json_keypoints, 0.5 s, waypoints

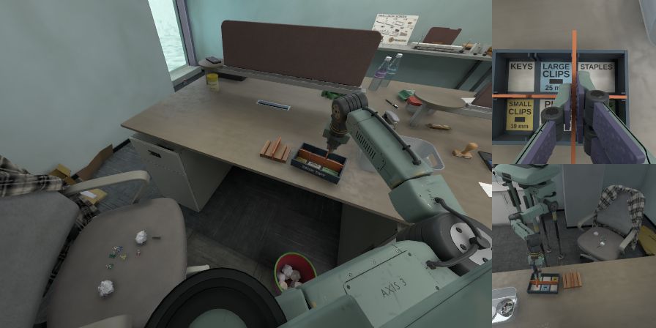R 619 -546 869, 27 -36 -89, -81 -59 -1, 3. Base. Camera 231 -29 1331, 65 -25 -72, -36 -93 0
{"arm": {"points": [586.5, -503.1, 976.9, 627.8, -539.3, 869.6, 609.4, -552.6, 869.4]}, "base": [0.0, 0.0, 0.000]}

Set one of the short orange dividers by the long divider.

{"arm": {"points": [585.6, -502.7, 956.0, 625.7, -539.8, 848.7, 609.5, -551.5, 848.5]}}
